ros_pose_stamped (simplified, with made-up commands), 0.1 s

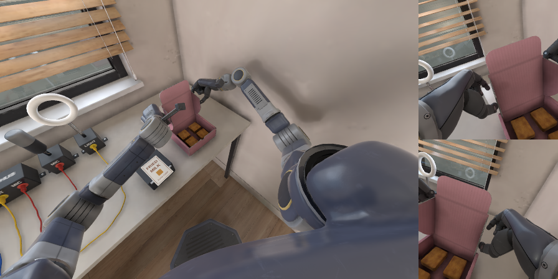R 658 -199 165, 13 50 -85, 86 38 35, 22, tips 17 22 125, 15 73 125, 6 44 74, -10 40 66, -21 39 60. L 587 -22 165, 44 -27 -85, -87 -34 -35, 22, tips 18 -21 124, 15 -73 125, 6 -43 74, -10 -40 66, -21 -39 60. Base. Camera 102 -30 606, 55 -23 -80, -39 -92 0
right_pose: {position: {x: 0.6578, y: -0.1992, z: 0.1650}, orientation: {x: -0.495, y: -0.826, z: -0.259, w: 0.079}}
right_gripper: {position: 0.0216}
right_thumb: {thumb_x: 0.0175, thumb_y: 0.0219, thumb_z: 0.1245}
right_index: {index_x: 0.0151, index_y: 0.0731, index_z: 0.1253}
right_middle: {middle_x: 0.0060, middle_y: 0.0438, middle_z: 0.0743}
right_ring: {ring_x: -0.0101, ring_y: 0.0403, ring_z: 0.0663}
right_little: {little_x: -0.0214, little_y: 0.0389, little_z: 0.0597}
left_pose: {position: {x: 0.5868, y: -0.0224, z: 0.1649}, orientation: {x: -0.773, y: 0.574, z: -0.269, w: 0.025}}
left_gripper: {position: 0.0220}
left_thumb: {thumb_x: 0.0178, thumb_y: -0.0213, thumb_z: 0.1243}
left_index: {index_x: 0.0152, index_y: -0.0733, index_z: 0.1253}
left_middle: {middle_x: 0.0064, middle_y: -0.0433, middle_z: 0.0740}
left_ring: {ring_x: -0.0100, ring_y: -0.0401, ring_z: 0.0662}
left_little: {little_x: -0.0210, little_y: -0.0391, little_z: 0.0595}
base: {forward: 0.0000, left: 0.0000, turn_left: 0.000}

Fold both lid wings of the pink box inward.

right_pose: {position: {x: 0.6563, y: -0.1953, z: 0.1644}, orientation: {x: -0.516, y: -0.805, z: -0.259, w: 0.135}}
right_gripper: {position: 0.0202}
right_thumb: {thumb_x: 0.0185, thumb_y: 0.0229, thumb_z: 0.1245}
right_index: {index_x: 0.0151, index_y: 0.0721, index_z: 0.1253}
right_middle: {middle_x: 0.0059, middle_y: 0.0438, middle_z: 0.0744}
right_ring: {ring_x: -0.0102, ring_y: 0.0400, ring_z: 0.0663}
right_little: {little_x: -0.0211, little_y: 0.0389, little_z: 0.0597}
left_pose: {position: {x: 0.5870, y: -0.0266, z: 0.1636}, orientation: {x: -0.785, y: 0.547, z: -0.289, w: -0.026}}
left_gripper: {position: 0.0208}
left_thumb: {thumb_x: 0.0178, thumb_y: -0.0223, thumb_z: 0.1243}
left_ring: {ring_x: -0.0100, ring_y: -0.0401, ring_z: 0.0656}
left_little: {little_x: -0.0214, little_y: -0.0390, little_z: 0.0590}
base: {forward: 0.0001, left: 0.0000, turn_left: 0.000}
